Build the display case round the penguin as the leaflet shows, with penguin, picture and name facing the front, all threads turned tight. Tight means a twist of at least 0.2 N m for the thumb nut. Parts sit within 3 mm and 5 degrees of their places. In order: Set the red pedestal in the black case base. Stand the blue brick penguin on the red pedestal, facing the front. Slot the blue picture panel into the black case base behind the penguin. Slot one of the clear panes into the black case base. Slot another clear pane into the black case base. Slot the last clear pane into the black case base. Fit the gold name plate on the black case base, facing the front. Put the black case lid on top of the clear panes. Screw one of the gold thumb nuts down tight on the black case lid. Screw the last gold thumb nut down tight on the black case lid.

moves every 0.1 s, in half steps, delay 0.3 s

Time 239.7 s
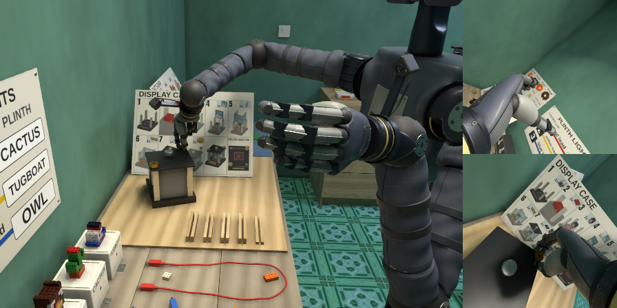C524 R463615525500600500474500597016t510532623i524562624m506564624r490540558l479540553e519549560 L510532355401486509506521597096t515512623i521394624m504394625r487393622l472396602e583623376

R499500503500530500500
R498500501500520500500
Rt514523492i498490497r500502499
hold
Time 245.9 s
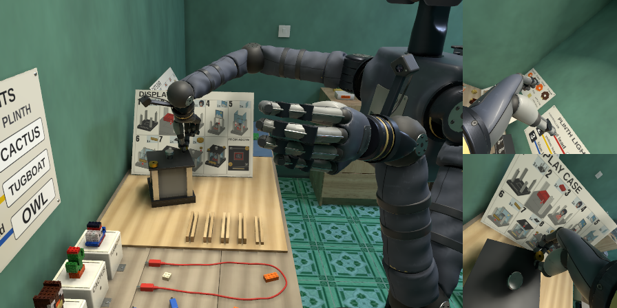C524 R463615526500600501503499600015t510532624i524559625m505564625r490542556l478542551e517550556 L511532355401486509506521597096t515512623i521394624m504394625r487393622l472396602e583623376

Rt500498500i500502500m500502500
Rt501498500i500503500m500503500
R500500500t501497500i500504500m500504500
Rt503494500i500508500m500505500r500498502l500499501
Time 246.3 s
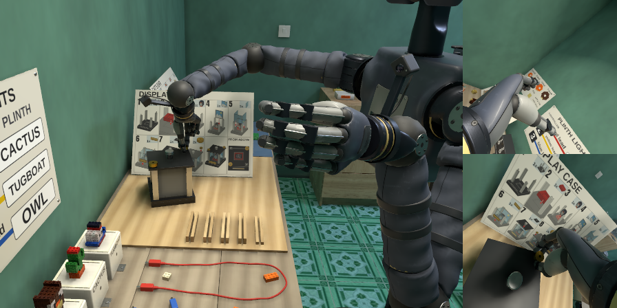C524 R463615526500600501503499600019t509529624i525560625m505566626r490542556l478542551e517550556 L511532355401486509506521597096t515512623i521394624m504394625r487393622l472396602e583623376

Rt504495500i499508500m501502499r500498506l500500503
Rt504497500r500500505l500499504
Rr500500503l501497504
Rm501500500r500500502l501498505
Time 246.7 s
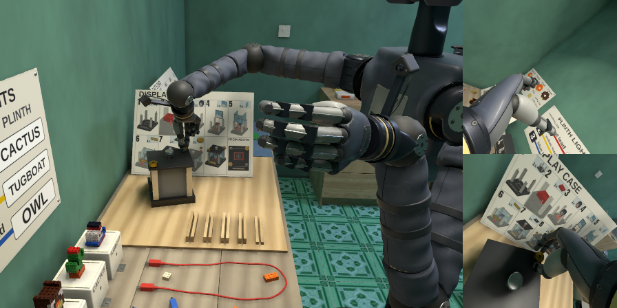C524 R463615526500600501503499600030t512524624i524568625m505570626r490541558l478541552e517550556 L511532355401486509506521597096t515512623i521394624m504394625r487393622l472396602e583623376

Rr500500502
Rr500500502
Rt501500500r500500502l500500502
Rr500500502
